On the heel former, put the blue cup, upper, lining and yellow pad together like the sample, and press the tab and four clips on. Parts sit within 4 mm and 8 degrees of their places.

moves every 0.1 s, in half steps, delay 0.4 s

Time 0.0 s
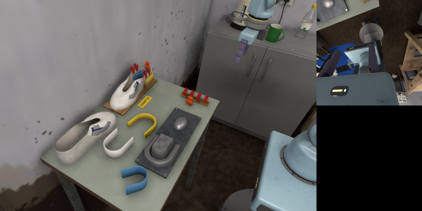C542 R584588423494600500557504582072e632507362

hold
R483504486502496504500
R455512463507488510500
R429520440511480515500
R413526425513474518500
R404528419512472521500
R403528417510472522500
R402528415509472524500
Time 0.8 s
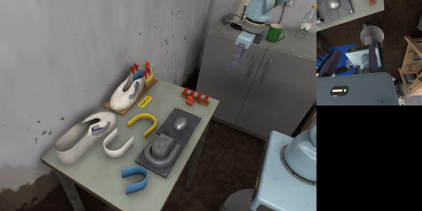C542 R575590416487599503550504586072e632507359

R400528416507472525500
R401528418506472523500
R399528414505472526500
R401528413505472526500
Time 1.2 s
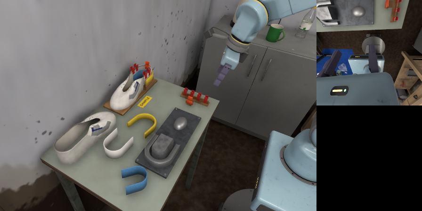C542 R554596398470595507531502595072e630507358

R404526414503472525500
R398528412501472526500
R398526412501472526500
R401526413499472527500
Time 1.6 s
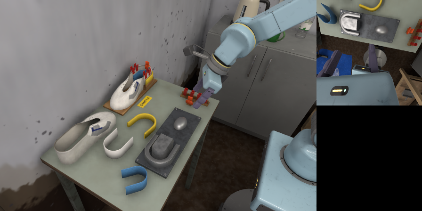C542 R533602380453588504511501599072e619508361

R403526412496472526500
R403524417496472526500
R405522416496472524500
R420518431494478520500e422554540
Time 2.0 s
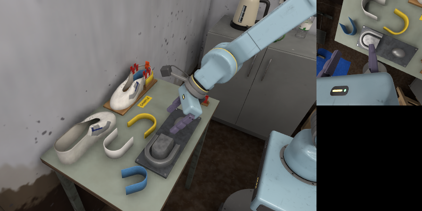C542 R511608362438578493489500599072e603513368

R445512452496484515500
R469506470496490511500
R486504489
hold
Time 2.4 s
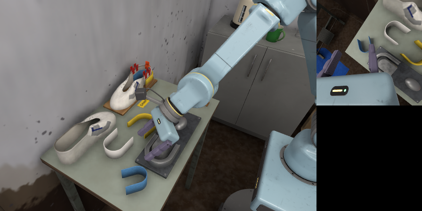C542 R492613345429567479471500596072e585524378

hold
hold
hold
R498506501
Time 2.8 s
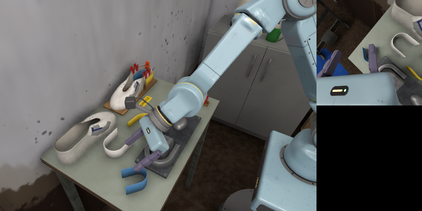C542 R488614341427563474467500594072e580528380

R497530503
R494556505
R492574506
R492578506
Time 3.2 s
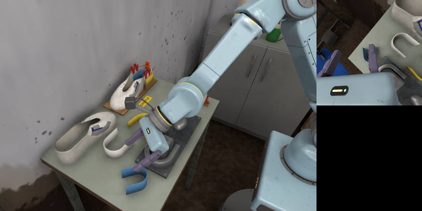C542 R488614341427563474467500594072e580528380

R493580508
R491574509
R494562505
R498552501e472538506
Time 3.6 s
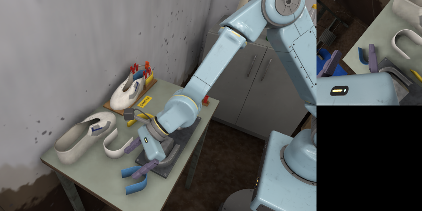C542 R486629342427563474467500594072e571538386

R501538497
R502526495
R501512497
R501504497
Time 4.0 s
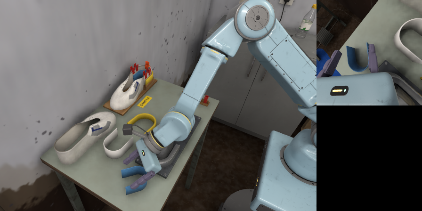C542 R485643343427563474467500594072e563548390

hold
hold
R501500502500500500484
hold
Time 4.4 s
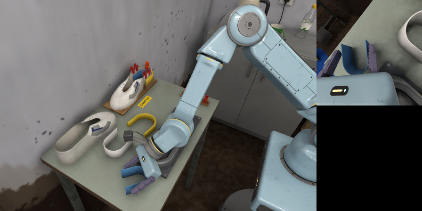C542 R485646342427563474467500594072e561551390

R500500500
hold
R500500500500500500496
R500500500
hold
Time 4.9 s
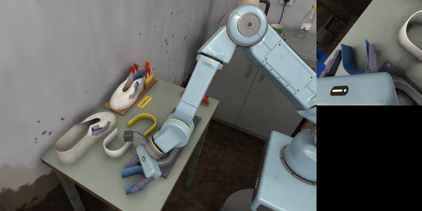C542 R485646343427563474467500594059e561551390

hold
R500472500506496504500
R503446501512490508500
R507436501519478509500
R509442505527468507500
